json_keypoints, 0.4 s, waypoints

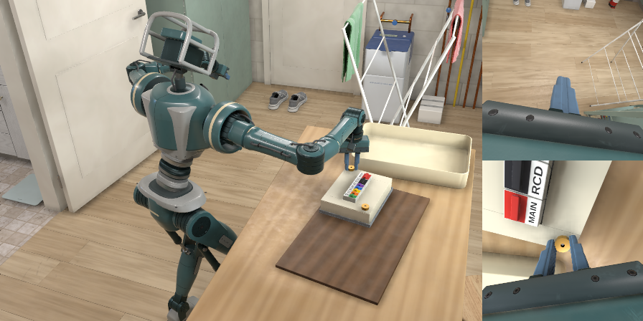R 389 -499 85, 0 0 -100, -67 74 0, 23. L 586 353 154, 73 6 -68, 10 -99 2, 0. Base. Camera -1037 -1394 1173, 59 61 -53, 70 -72 -5
{"right": {"points": [389.3, -498.8, 205.4, 403.9, -515.1, 85.5, 375.0, -483.3, 85.3]}, "left": {"points": [497.7, 345.4, 235.3, 586.5, 342.7, 154.0, 584.5, 362.6, 153.6]}, "base": [0.0, 0.0, 0.000]}

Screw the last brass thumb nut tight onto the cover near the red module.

{"right": {"points": [390.0, -498.8, 205.3, 417.6, -500.7, 85.3, 362.8, -497.4, 85.2]}, "left": {"points": [497.9, 345.2, 235.6, 586.8, 342.5, 154.3, 584.7, 362.4, 153.9]}}
